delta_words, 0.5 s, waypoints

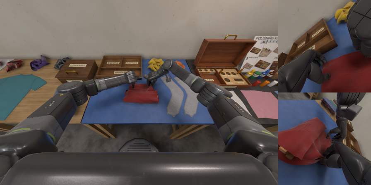R 99 591 497, 0 100 8, -100 0 1, 0, tips 17 44 125, 21 57 125, 3 50 127, -12 47 122, -27 48 110. L -54 609 510, 0 100 0, 16 0 -99, 35, tips 15 -22 124, 21 -72 125, 4 -72 125, -12 -73 121, -27 -75 109. Base. Head 0 54. Camera 624, 0 82 58, 100 0 0

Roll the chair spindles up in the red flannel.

R right 0t500523490i499490496m501491495r500500500l500500500 L down 4 near 2 tipaway 0 close 9t500495500i500504500m500504500r500505500l500504500 B500500500
